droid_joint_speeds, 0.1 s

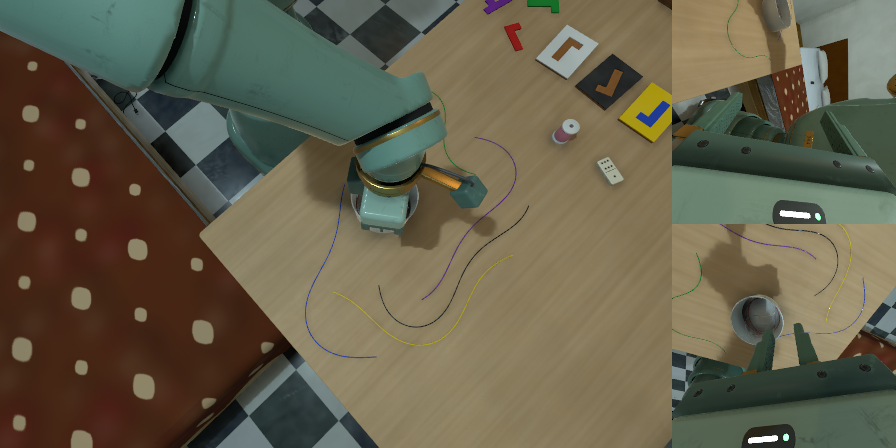R joints -22 128 -9 116 116 -45 -143, 382 -450 162, 4 -5 -100, 5 -100 5, 28. L joints 62 43 -72 105 143 -70 4, 372 34 191, -37 -82 -43, -61 -14 78, 110. Torso joints 319. Camera 387 -608 666, -13 23 -96, 97 23 -8

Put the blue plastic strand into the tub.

[0.69, -0.21, -0.62, -0.11, -0.10, -0.21, 0.65, 0.75, 0.00, 0.00, 0.00, 0.00, 0.00, 0.00, 0.00, 0.00, -0.001]
